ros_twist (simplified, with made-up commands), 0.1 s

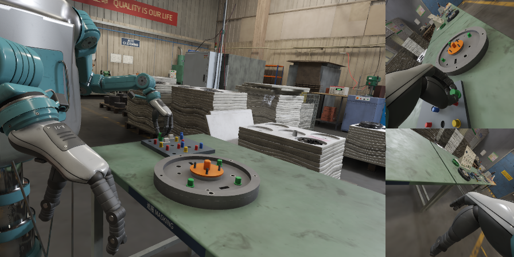R 473 -206 137, 0 0 -100, 100 0 0, 96, tips 15 -12 123, 21 106 124, 4 106 125. L 262 450 99, -1 0 -100, -99 14 1, 10, tips 15 -33 124, 23 -59 126, 6 -57 125. Base. Camera 693 -434 342, -31 93 -21, 94 34 9

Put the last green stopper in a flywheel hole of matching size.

right_twist: {linear: {x: 0.000, y: 0.000, z: 0.000}, angular: {x: 0.00, y: 0.00, z: 0.00}}
right_gripper: {position: 0.096}
right_thumb: {thumb_x: 0.000, thumb_y: 0.000, thumb_z: 0.000}
right_index: {index_x: 0.000, index_y: 0.000, index_z: 0.000}
right_middle: {middle_x: 0.000, middle_y: 0.000, middle_z: 0.000}
left_twist: {linear: {x: 0.175, y: -0.159, z: -0.003}, angular: {x: -0.04, y: 0.03, z: -0.69}}
left_gripper: {position: 0.000}
left_thumb: {thumb_x: 0.009, thumb_y: -0.021, thumb_z: 0.000}
left_index: {index_x: 0.000, index_y: 0.010, index_z: 0.000}
left_middle: {middle_x: 0.000, middle_y: 0.010, middle_z: 0.000}
cmd_vel: {linear: {x: 0.000, y: 0.000}, angular: {z: 0.00}}
